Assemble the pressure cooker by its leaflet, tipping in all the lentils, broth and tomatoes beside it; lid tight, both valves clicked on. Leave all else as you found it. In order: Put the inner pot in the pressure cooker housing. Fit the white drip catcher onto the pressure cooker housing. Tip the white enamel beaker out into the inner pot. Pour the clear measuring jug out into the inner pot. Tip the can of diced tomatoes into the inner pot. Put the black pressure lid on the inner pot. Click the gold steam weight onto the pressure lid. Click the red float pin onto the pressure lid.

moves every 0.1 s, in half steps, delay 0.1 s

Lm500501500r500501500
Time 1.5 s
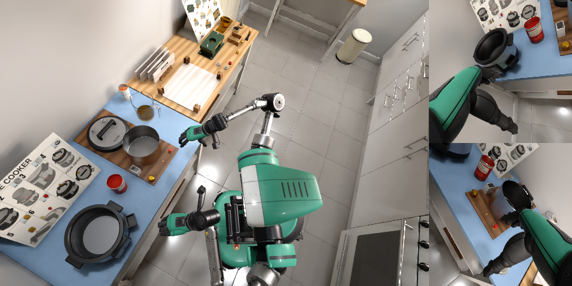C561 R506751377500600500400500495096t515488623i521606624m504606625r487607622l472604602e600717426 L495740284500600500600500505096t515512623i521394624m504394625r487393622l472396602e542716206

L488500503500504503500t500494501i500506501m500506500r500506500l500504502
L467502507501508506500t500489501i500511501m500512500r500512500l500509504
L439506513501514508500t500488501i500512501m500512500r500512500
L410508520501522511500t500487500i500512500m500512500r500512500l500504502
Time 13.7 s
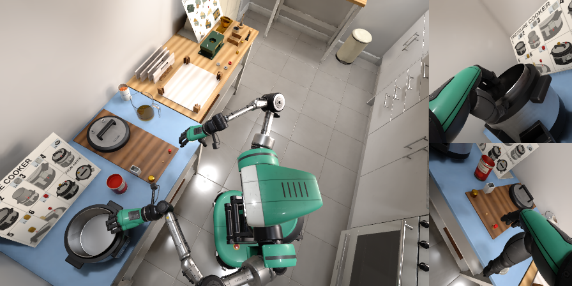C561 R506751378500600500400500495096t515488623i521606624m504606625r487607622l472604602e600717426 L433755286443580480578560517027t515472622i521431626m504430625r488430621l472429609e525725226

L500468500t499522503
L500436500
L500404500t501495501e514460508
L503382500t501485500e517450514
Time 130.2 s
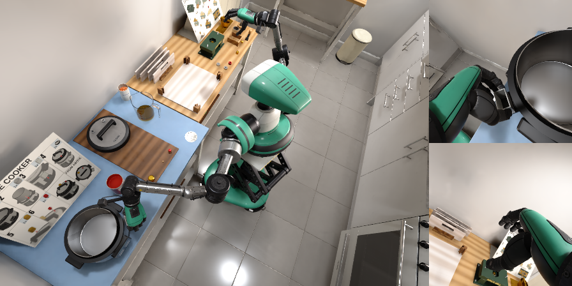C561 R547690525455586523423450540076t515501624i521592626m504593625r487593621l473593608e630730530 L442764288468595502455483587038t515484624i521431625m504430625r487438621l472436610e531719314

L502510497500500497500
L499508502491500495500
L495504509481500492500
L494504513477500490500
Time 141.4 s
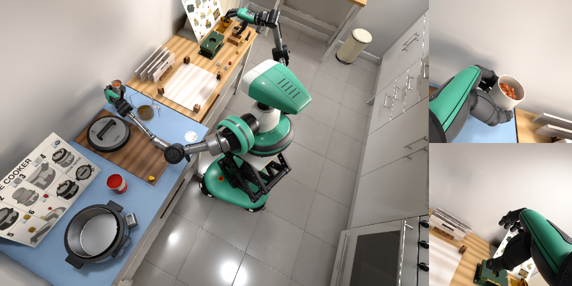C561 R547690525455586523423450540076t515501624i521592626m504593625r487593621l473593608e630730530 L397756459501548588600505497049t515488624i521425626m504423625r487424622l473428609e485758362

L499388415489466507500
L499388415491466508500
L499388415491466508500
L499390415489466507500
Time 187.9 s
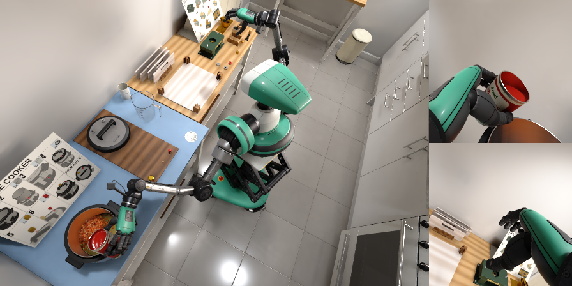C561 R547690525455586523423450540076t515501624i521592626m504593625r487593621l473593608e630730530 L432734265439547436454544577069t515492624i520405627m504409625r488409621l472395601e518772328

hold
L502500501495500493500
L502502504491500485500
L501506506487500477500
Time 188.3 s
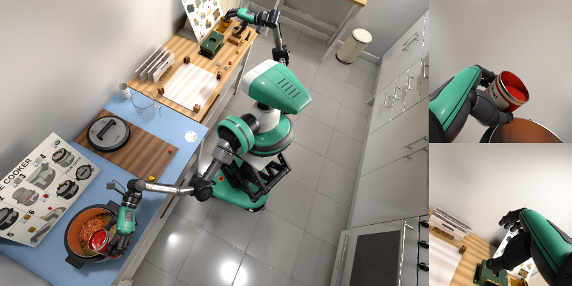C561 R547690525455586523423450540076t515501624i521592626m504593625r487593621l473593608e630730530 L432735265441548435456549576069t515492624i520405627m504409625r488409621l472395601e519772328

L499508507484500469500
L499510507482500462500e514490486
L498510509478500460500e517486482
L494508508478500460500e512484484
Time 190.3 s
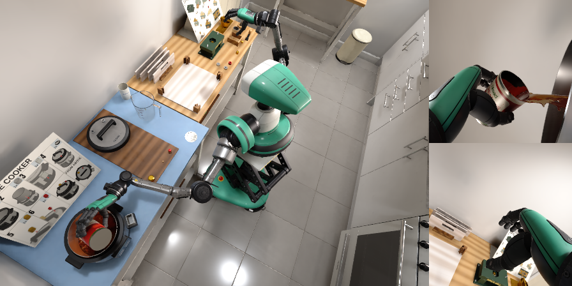C561 R547690525455586523423450540076t515501624i521592626m504593625r487593621l473593608e630730530 L418732274506518402571569517069t516492624i520405627m504409625r488409621l472395601e517753320

L491490505491500483500
L496494502496500492500
hold
hold
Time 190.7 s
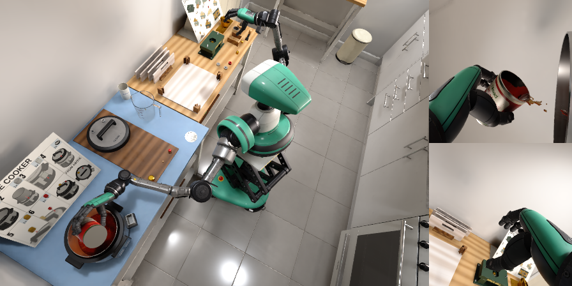C561 R547690525455586523423450540076t515501624i521592626m504593625r487593621l473593608e630730530 L417730274507513401576563514069t516492624i520405627m504409625r488409621l472395601e517752320

hold
hold
hold
hold
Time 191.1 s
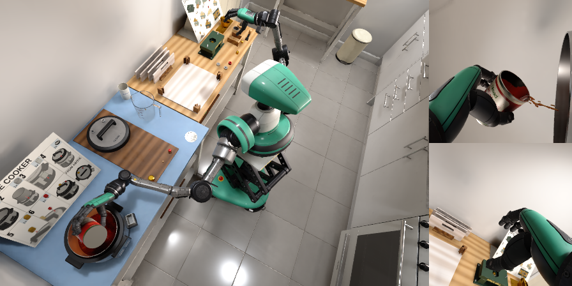C561 R547690525455586523423450540076t515501624i521592626m504593625r487593621l473593608e630730530 L417730274507514401576563514069t516492624i520405627m504409625r488409621l472395601e517752320

hold
hold
hold
hold
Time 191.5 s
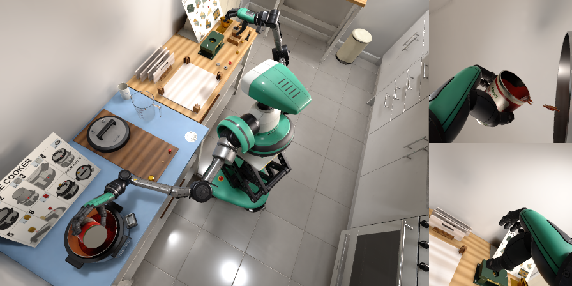C561 R547690525455586523423450540076t515501624i521592626m504593625r487593621l473593608e630730530 L417730274507514401576563514069t516492624i520405627m504409625r488409621l472395601e517752320

hold
hold
hold
hold
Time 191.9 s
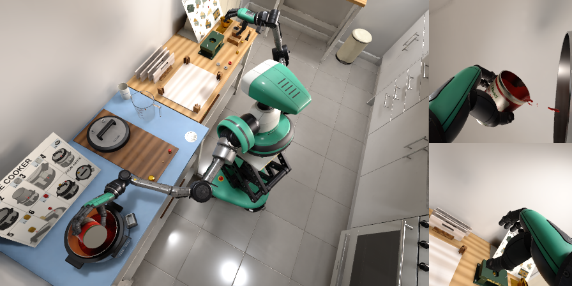C561 R547690525455586523423450540076t515501624i521592626m504593625r487593621l473593608e630730530 L417730274507514401576563514069t516492624i520405627m504409625r488409621l472395601e517752320

hold
hold
hold
hold
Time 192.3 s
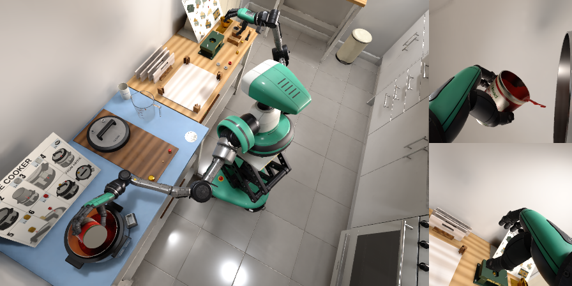C561 R547690525455586523423450540076t515501624i521592626m504593625r487593621l473593608e630730530 L417730274507514401576563514069t516492624i520405627m504409625r488409621l472395601e517752320

hold
hold
hold
hold
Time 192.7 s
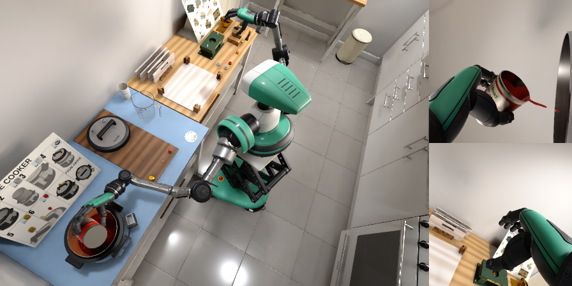C561 R547690525455586523423450540076t515501624i521592626m504593625r487593621l473593608e630730530 L417730274507514401576563514069t516492624i520405627m504409625r488409621l472395601e517752320

hold
hold
hold
hold
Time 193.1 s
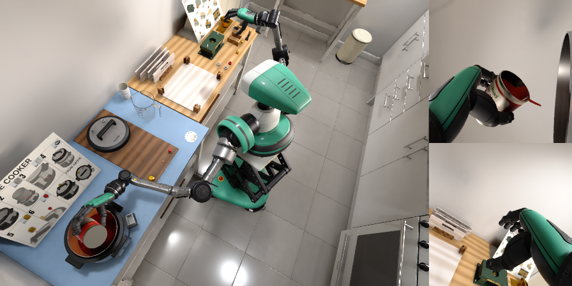C561 R547690525455586523423450540076t515501624i521592626m504593625r487593621l473593608e630730530 L417730274507514401576563514069t516492624i520405627m504409625r488409621l472395601e517752320

hold
hold
hold
hold
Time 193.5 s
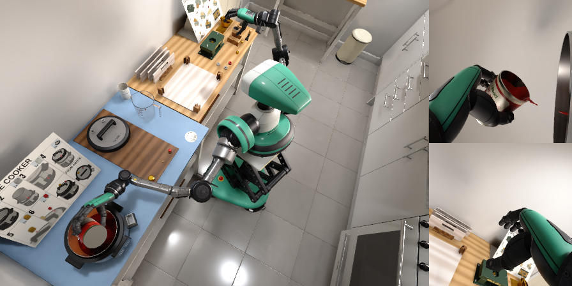C561 R547690525455586523423450540076t515501624i521592626m504593625r487593621l473593608e630730530 L417730274507514401576563514069t516492624i520405627m504409625r488409621l472395601e517752320

hold
hold
hold
hold
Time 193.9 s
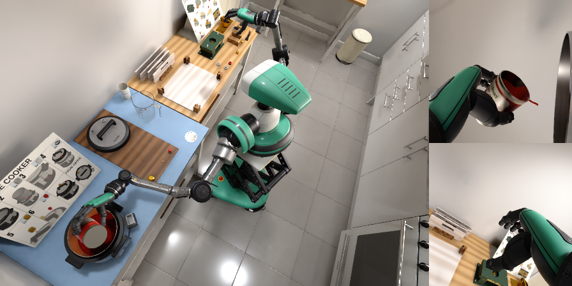C561 R547690525455586523423450540076t515501624i521592626m504593625r487593621l473593608e630730530 L417730274507514401576563514069t516492624i520405627m504409625r488409621l472395601e517752320

hold
hold
hold
hold
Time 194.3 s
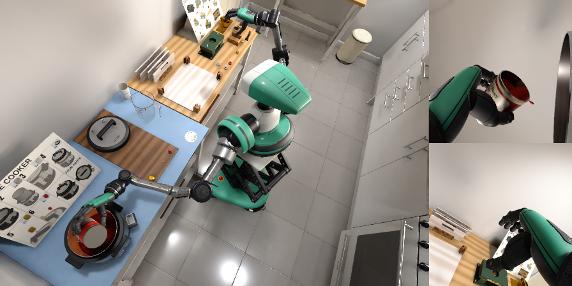C561 R547690525455586523423450540076t515501624i521592626m504593625r487593621l473593608e630730530 L417730274507514401576563514069t516492624i520405627m504409625r488409621l472395601e517752320

hold
hold
hold
hold
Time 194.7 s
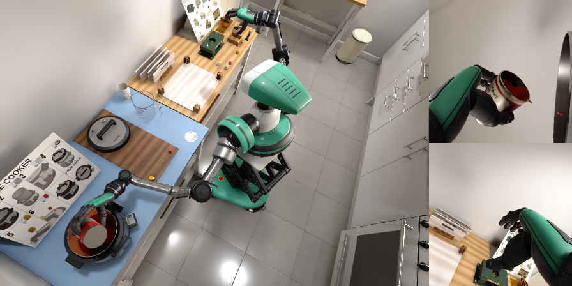C561 R547690525455586523423450540076t515501624i521592626m504593625r487593621l473593608e630730530 L417730274507514401576563514069t516492624i520405627m504409625r488409621l472395601e517752320

hold
L504502498502500507500e502494497
L510506497506500515500
L516512492513500523500
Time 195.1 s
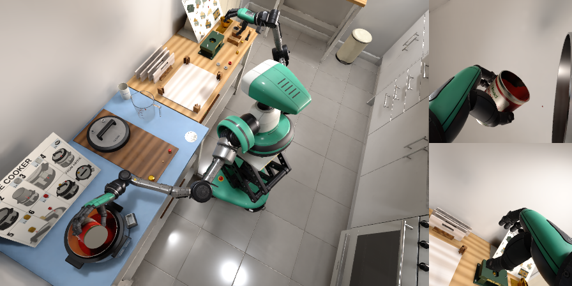C561 R547690525455586523423450540076t515501624i521592626m504593625r487593621l473593608e630730530 L418731274505517402571569516069t516492624i520405627m504409625r488409621l472395601e517752319

L522514489518498532500
L526518487522498543500
L530518485526500551500
L531516484526500557500
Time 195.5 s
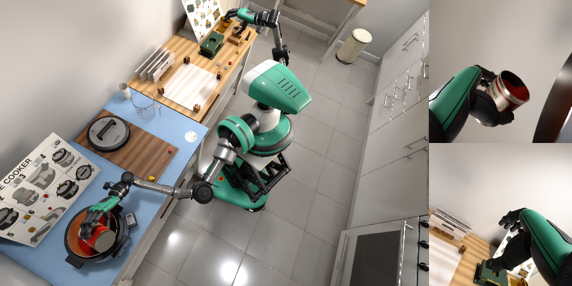C561 R547690525455586523423450540076t515501624i521592626m504593625r487593621l473593608e630730530 L424736271496535406545584530069t516492624i520405627m504409625r488409621l472395601e520757319

L532514482529498559500e515528504
L531510484529500559500
L530506485529500559500
L526502487530498562500
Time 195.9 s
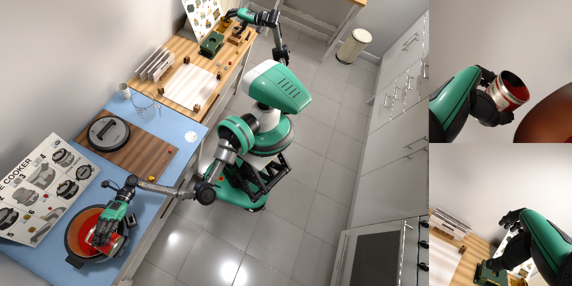C561 R547690525455586523423450540076t515501624i521592626m504593625r487593621l473593608e630730530 L429738268480549415511587547069t516492624i520405627m504409625r488409621l472395601e523764321

L523500490530498562500e500528513
L519494492529500559500e500524513
L516488492529500559500e492522517
L511482496529500559500e484518520
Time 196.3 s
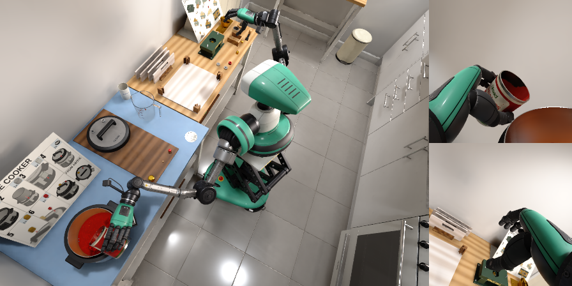C561 R547690525455586523423450540076t515501624i521592626m504593625r487593621l473593608e630730530 L432737267456552427473570566069t516492624i520405627m504409625r488409621l472395601e522770324

L510480503529502557500e484520520
L521480537525510548500e502532520
L537488573521518537500e525548520
L547492601517524527500e538554523
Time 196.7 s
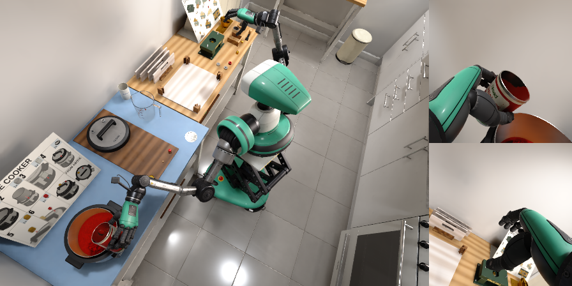C561 R547690525455586523423450540076t515501624i521592626m504593625r487593621l473593608e630730530 L437734278431545443459540582069t516492624i520405627m504409625r488409621l472395601e523778329

L546498616512530520500e543554527
L525500625510534516500e532544528
L504508626514536514500e517536527
L476530617517536514500e515534530
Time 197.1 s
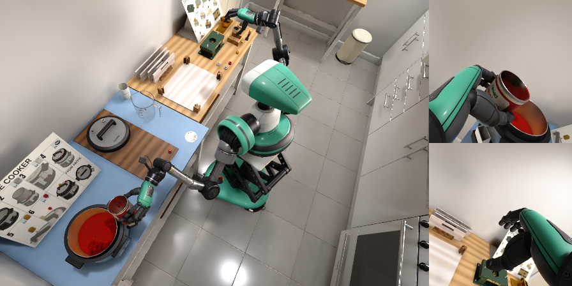C561 R547690525455586523423450540076t515501624i521592626m504593625r487593621l473593608e630730530 L441734302416539464474528592069t516492624i520405627m504409625r488409621l472395601e530787335

L455556602518538512500e519536533
L445580582517538511500e534538535
L442600563518536509500e543540536
L439610554518534509500e544534535
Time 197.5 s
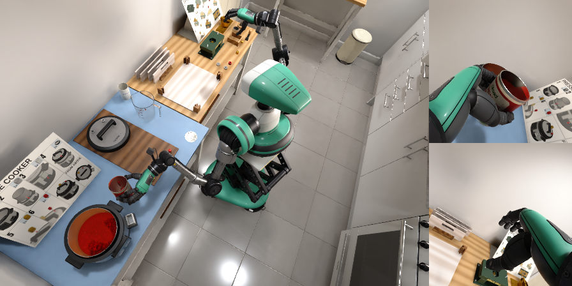C561 R547690525455586523423450540076t515501624i521592626m504593625r487593621l473593608e630730530 L429752323406534496500512599069t516492624i520405627m504409625r488409621l472395601e536795342

L440612547517532508500e540528530
L445608540515530507500e534520525
L453600534513526506500e525516520
L473582522508516503500e520512516
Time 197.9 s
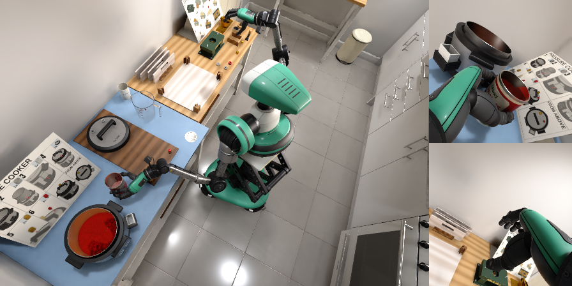C561 R547690525455586523423450540076t515501624i521592626m504593625r487593621l473593608e630730530 L419771332405528517518502598069t516492624i520405627m504409625r488409621l472395601e543800348

L490564510e519510515
L498542503500502500500t501476497i500506501m500510499r500504500l500499500
L498526499
L501514498
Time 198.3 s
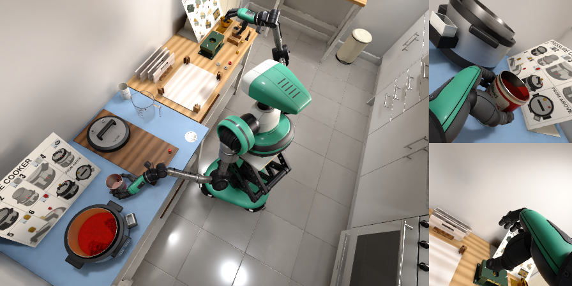C561 R547690525455586523423450540076t515501624i521592626m504593625r487593621l473593608e630730530 L417781333406527520521501598069t517492625i520405627m504410625r488410621l472393601e546802350

L501508498501500498500t500476497l500502501
hold
hold
Ll500499499
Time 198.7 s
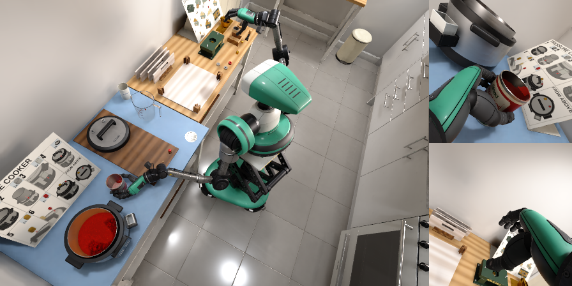C561 R547690525455586523423450540076t515501624i521592626m504593625r487593621l473593608e630730530 L417781333406527520521501598069t517492625i521405627m504410625r488410621l472395602e546802351

hold
hold
hold
hold
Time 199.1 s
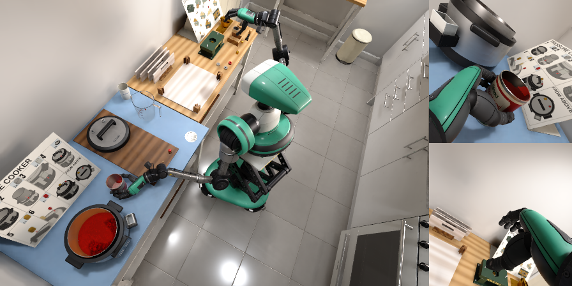C561 R547690525455586523423450540076t515501624i521592626m504593625r487593621l473593608e630730530 L417781333406527520521501598069t517492625i521405627m504410625r488410621l472394601e546802351

hold
hold
hold
hold
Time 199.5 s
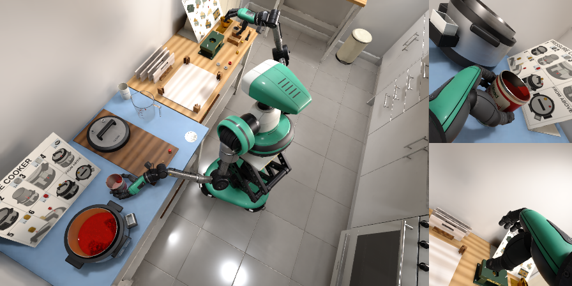C561 R547690525455586523423450540076t515501624i521592626m504593625r487593621l473593608e630730530 L417781333406527520521501598069t517492625i521405627m504410625r488410621l472394601e546802351

hold
hold
hold
hold
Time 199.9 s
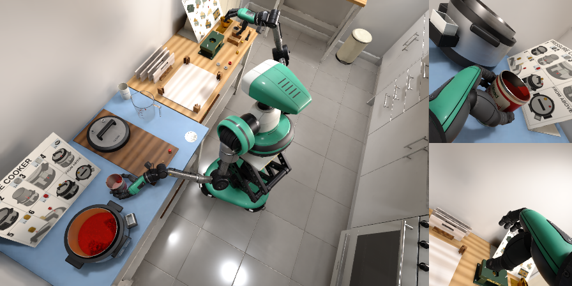C561 R547690525455586523423450540076t515501624i521592626m504593625r487593621l473593608e630730530 L417781333406527520521501598069t517492625i521405627m504409625r488410621l472394601e546802351

hold
hold
hold
hold
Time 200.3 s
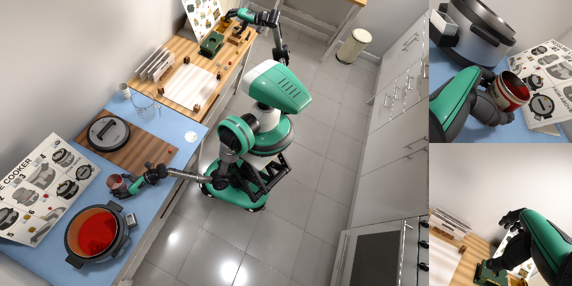C561 R547690525455586523423450540076t515501624i521592626m504593625r487593621l473593608e630730530 L417781333406527520521501598069t517492625i521405627m504409625r488410621l472394601e546802351

hold
hold
hold
hold
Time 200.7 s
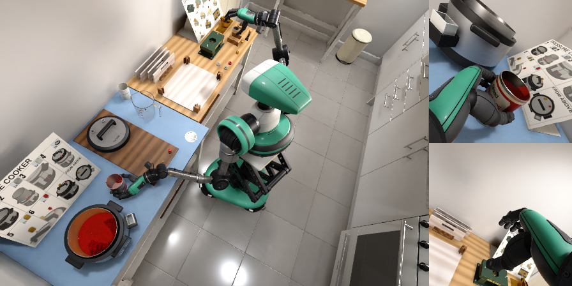C561 R547690525455586523423450540076t515501624i521592626m504593625r487593621l473593608e630730530 L417781333406527520521501598069t517492625i521405627m504409625r488410621l472394601e546802351

hold
hold
hold
hold
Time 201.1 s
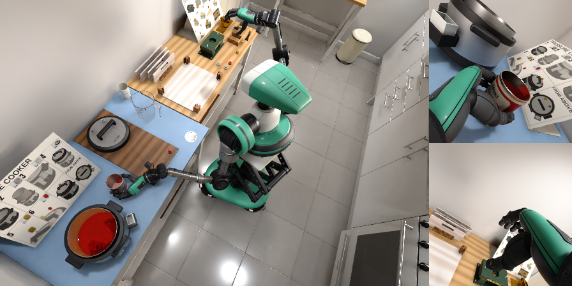C561 R547690525455586523423450540076t515501624i521592626m504593625r487593621l473593608e630730530 L417781333406527520521501598069t517492625i521405627m504409625r488410621l472394601e546802351

hold
hold
hold
hold
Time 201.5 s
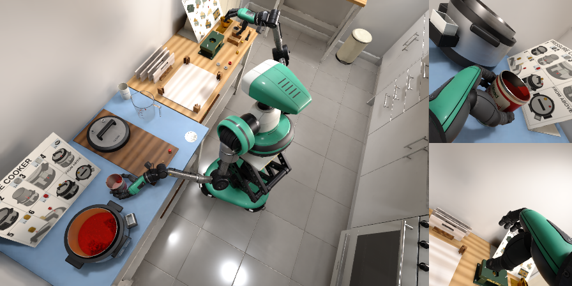C561 R547690525455586523423450540076t515501624i521592626m504593625r487593621l473593608e630730530 L417781333406527520521501598069t517492625i521405627m504409625r488410621l472394601e546802351

hold
hold
Lt498476497r501503500l500499500
hold
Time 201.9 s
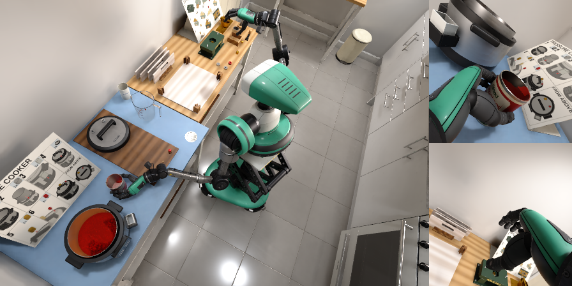C561 R547690525455586523423450540076t515501624i521592626m504593625r487593621l473593608e630730530 L417781333406527520521501598069t516492625i521405627m504409625r488410621l472393601e546802351

hold
Ll500502501
hold
hold
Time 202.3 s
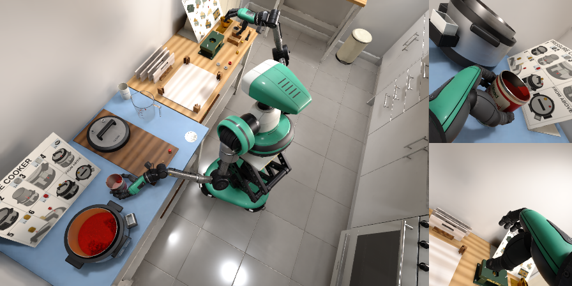C561 R547690525455586523423450540076t515501624i521592626m504593625r487593621l473593608e630730530 L417781333406527520521501598069t516492625i521405627m504409625r488410621l472395602e546802351

hold
Lt499476497l500499499
hold
hold
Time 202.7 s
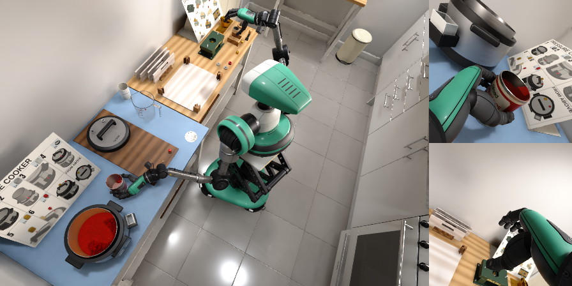C561 R547690525455586523423450540076t515501624i521592626m504593625r487593621l473593608e630730530 L417781333406527520521501598069t516492625i521405627m504409625r488410621l472395601e546802351

hold
hold
hold
hold
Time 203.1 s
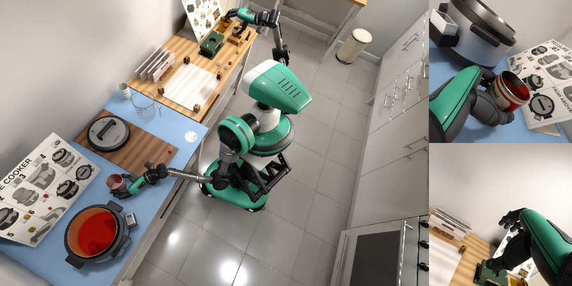C561 R547690525455586523423450540076t515501624i521592626m504593625r487593621l473593608e630730530 L417781333406527520521501598069t516492625i521405627m504409625r488410621l472394601e546802351

hold
hold
hold
hold
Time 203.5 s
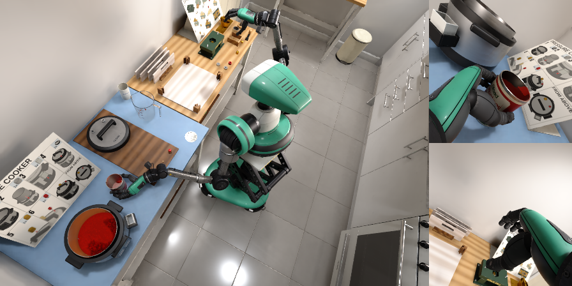C561 R547690525455586523423450540076t515501624i521592626m504593625r487593621l473593608e630730530 L417781333406527520521501598069t516492625i521405627m504409625r488410621l472394601e546802351

hold
hold
hold
hold
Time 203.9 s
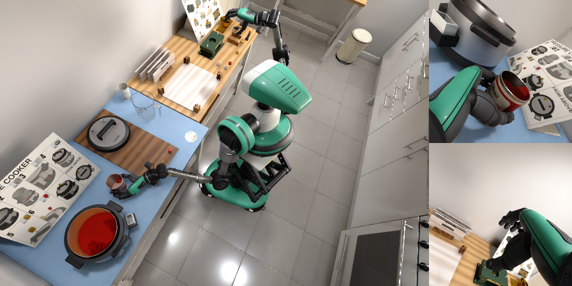C561 R547690525455586523423450540076t515501624i521592626m504593625r487593621l473593608e630730530 L417781333406527520521501598069t516492625i521405627m504409625r488410621l472394601e546802351

hold
hold
hold
hold
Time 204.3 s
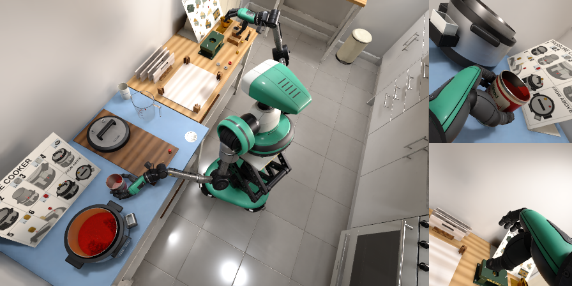C561 R547690525455586523423450540076t515501624i521592626m504593625r487593621l473593608e630730530 L417781333406527520521501598069t516492625i521405627m504409625r488410621l472394601e546802351

hold
hold
hold
hold
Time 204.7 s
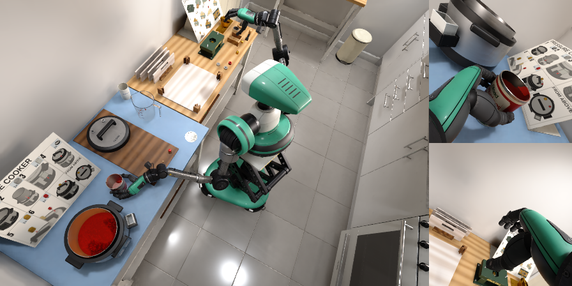C561 R547690525455586523423450540076t515501624i521592626m504593625r487593621l473593608e630730530 L417781333406527520521501598069t516492625i521405627m504409625r488410621l472394601e546802351

hold
hold
hold
hold
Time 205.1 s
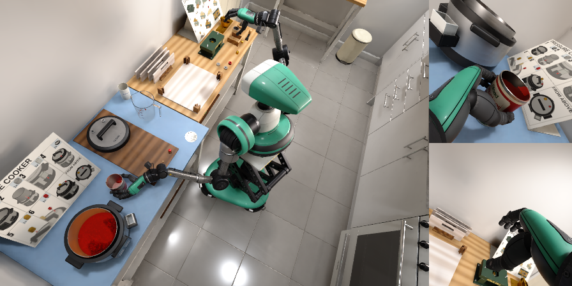C561 R547690525455586523423450540076t515501624i521592626m504593625r487593621l473593608e630730530 L417781333406527520521501598069t516492625i521406627m504409625r488410621l472394601e546802351

hold
hold
hold
hold
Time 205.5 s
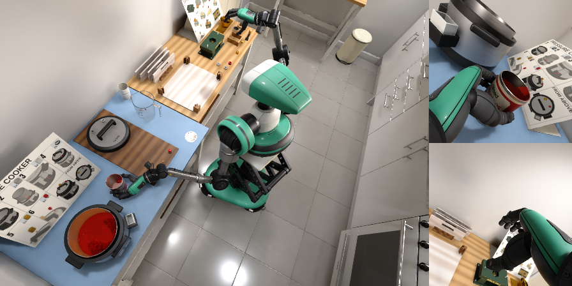C561 R547690525455586523423450540076t515501624i521592626m504593625r487593621l473593608e630730530 L417781333406527520521501598069t516492625i521406627m504409625r488410621l472394601e546802351

hold
hold
hold
hold
